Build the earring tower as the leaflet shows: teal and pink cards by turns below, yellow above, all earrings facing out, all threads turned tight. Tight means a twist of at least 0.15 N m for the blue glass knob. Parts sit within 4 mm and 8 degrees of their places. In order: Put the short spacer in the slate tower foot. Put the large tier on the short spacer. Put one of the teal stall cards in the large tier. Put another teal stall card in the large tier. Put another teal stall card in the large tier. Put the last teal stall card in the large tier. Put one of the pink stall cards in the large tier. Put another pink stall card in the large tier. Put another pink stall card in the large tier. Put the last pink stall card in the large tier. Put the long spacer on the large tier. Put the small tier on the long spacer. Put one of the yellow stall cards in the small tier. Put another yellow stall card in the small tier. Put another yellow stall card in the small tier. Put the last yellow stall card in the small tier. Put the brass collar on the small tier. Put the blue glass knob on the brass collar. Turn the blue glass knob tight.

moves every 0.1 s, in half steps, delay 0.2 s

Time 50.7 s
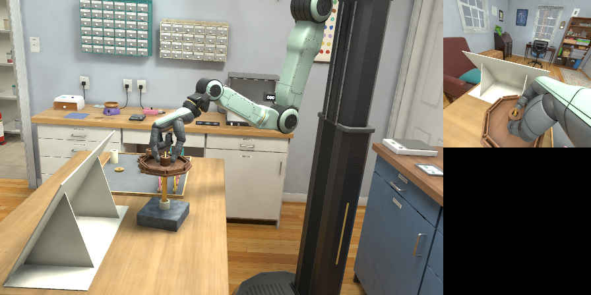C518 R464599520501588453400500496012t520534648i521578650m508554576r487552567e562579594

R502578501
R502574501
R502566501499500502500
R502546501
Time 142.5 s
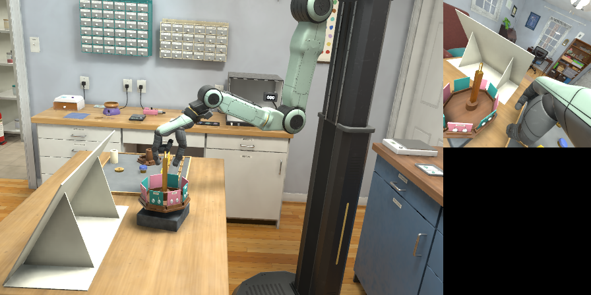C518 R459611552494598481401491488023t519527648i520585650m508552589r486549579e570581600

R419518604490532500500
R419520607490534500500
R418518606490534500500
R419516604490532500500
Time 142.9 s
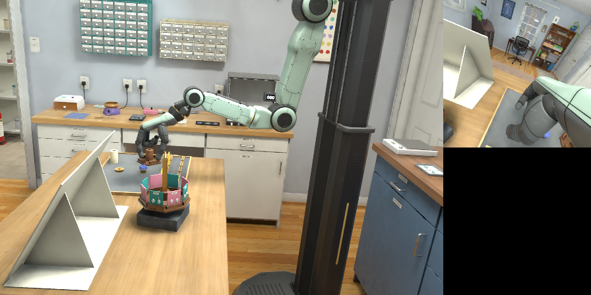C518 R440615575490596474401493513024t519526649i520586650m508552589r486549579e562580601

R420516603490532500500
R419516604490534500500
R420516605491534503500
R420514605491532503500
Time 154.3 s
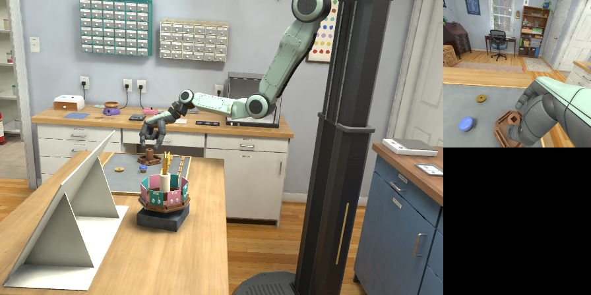C518 R431629643486588455405500531024t519526648i520586650m508552589r486548579e544573622

hold
R501514498
R501528498501500503500
R501532498
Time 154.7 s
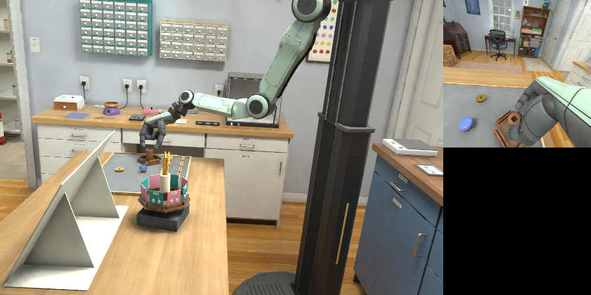C518 R431629643486588456405500532024t519526648i520586650m508552589r486548579e544574622

R500526500i500499500
R500514500t500504500i500496500
hold
Ri500496500
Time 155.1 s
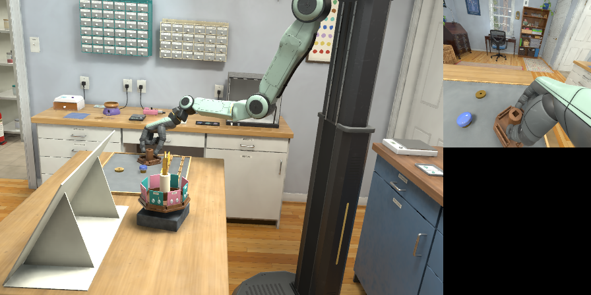C518 R431635642485588456405499531024t519526648i520586650m508552589r486548579e544573622

Rt500503500i500495500
hold
Rt500503500i501495500
Ri501495500
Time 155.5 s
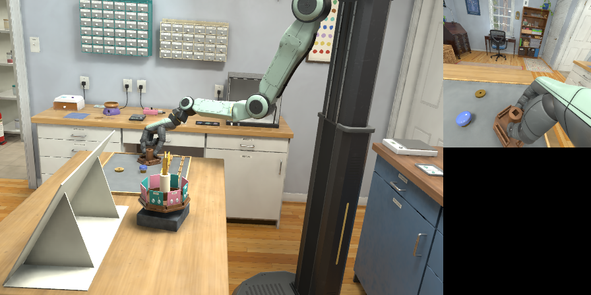C518 R431636642484588456405499532017t520530648i520581650m508552589r486548579e544573622

Rt500498501i500499500
Rt500503500i500496499m500500499
Rt501509498i501491497m500500496r500500497
Rt501512497i502488496r500500496
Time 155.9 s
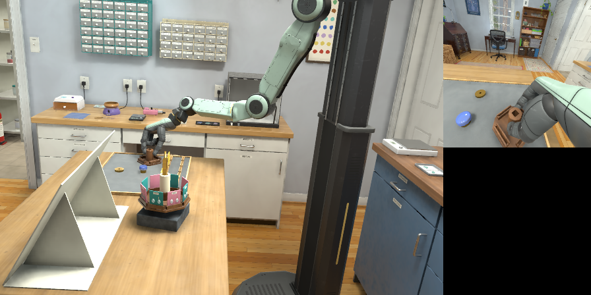C518 R431636642484588456405499532015t520531649i521578650m508552589r486548579e544573622

R500498500m500500496
R501480496t501512497i502488497m500500496r500500497
R503460488500498500500m500500496r500500497
R512446455498494499500m500500496r500500497
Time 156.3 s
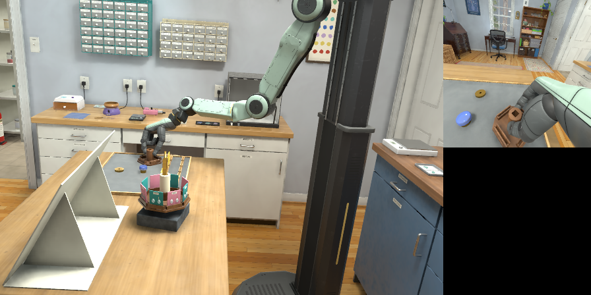C518 R431636642485588456405499532013t520532648i521576649m508552585r486548576e544574622

R521440420498488499500m500500496r500501497
R527440400497484501500
R530442389496480499500m500500497r500501497
R530444385497480498500
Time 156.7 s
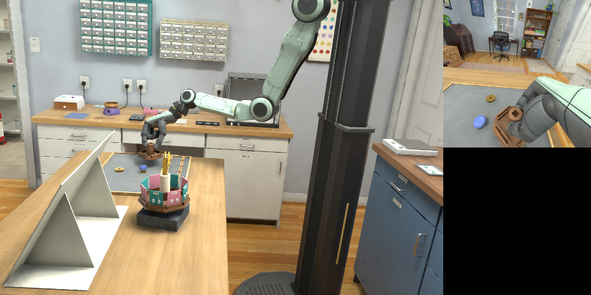C518 R433625633487588455404500527013t519533648i521576650m508553580r486549572e549576617

R530442385497480498500m500501498r500501497
R530442385496480499500
R530442385496480499500
R531442383497480498500i501488497m500501499r500501499
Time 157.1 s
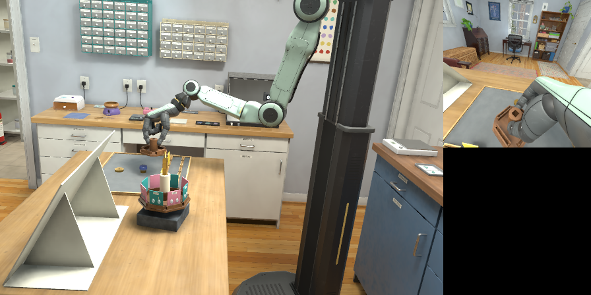C518 R440613611493588453401500516013t519533648i521576650m508553577r486550569e556578610

R530442385497480498500
R529442384497480498500
R529442384497482498500
R529442384497482501500
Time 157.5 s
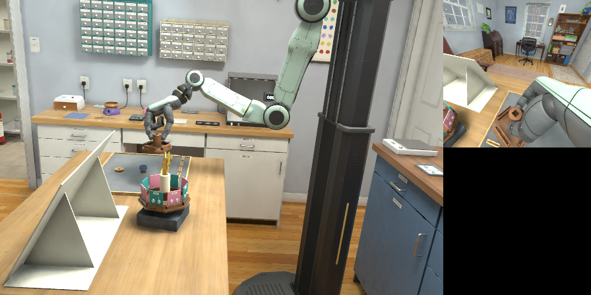C518 R448599582501587451400501500013t519533648i521576650m508554576r486551567e558579606

R527442383497482501500
R528444381498482499500
R527448380500482500500
R524452383500484500500
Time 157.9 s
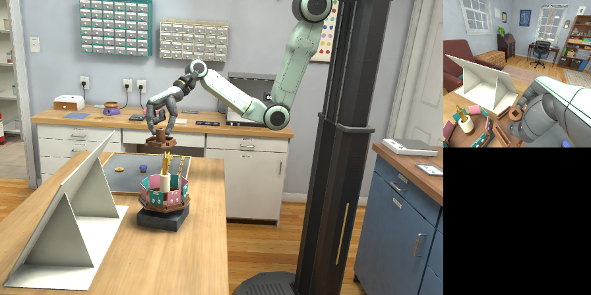C518 R455586556507587451401501487013t519533648i521576650m508554575r486551567e555578601

R524460388502486501500
R520476404501488503500
R516494426501492503500
R509512458500496500500
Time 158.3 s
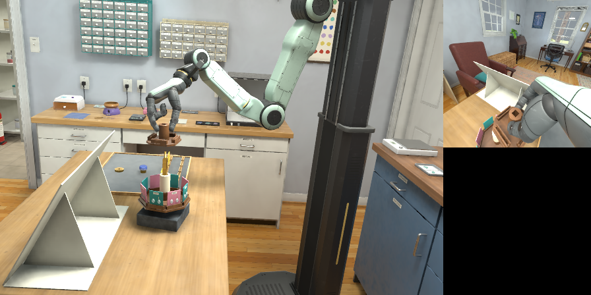C518 R460576530513588454403501475013t519533648i521576650m508554575r486551567e548576593

R503522485
R501518498
R501504503499498502500
hold
